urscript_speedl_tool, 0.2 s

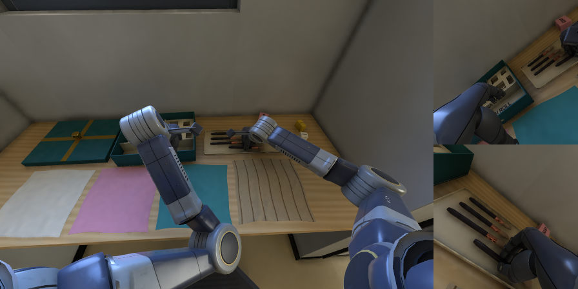R 130 558 495, 0 100 1, -4 -1 100, 7, tips 15 35 125, 20 57 125, 4 57 125, -13 54 122, -28 54 109. L -138 428 362, 0 100 0, 5 0 -100, 96, tips 15 12 123, 21 -106 124, 4 -106 125, -13 -107 122, -28 -104 102. Base. Camera 1417, 0 74 67, 100 0 0

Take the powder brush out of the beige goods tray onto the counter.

speedl(in_tool([-0.005, 0.001, -0.015, 0.00, 0.00, 0.00]), a=5) # right
rq_move(255) # right
set_thumb([0.000, 0.000, 0.000]) # right
set_index([0.000, 0.000, 0.000]) # right
set_middle([0.000, 0.000, 0.000]) # right
set_ring([0.000, 0.000, 0.000]) # right
set_little([0.000, 0.000, 0.000]) # right
speedl(in_tool([0.000, 0.000, 0.000, 0.00, 0.00, 0.00]), a=5) # left
rq_move(0) # left
set_thumb([0.000, 0.000, 0.000]) # left
set_index([0.000, 0.000, 0.000]) # left
set_middle([0.000, 0.000, 0.000]) # left
set_ring([0.000, 0.000, 0.000]) # left
set_little([0.000, 0.000, 0.000]) # left
set_base([0.000, 0.000, 0.00])
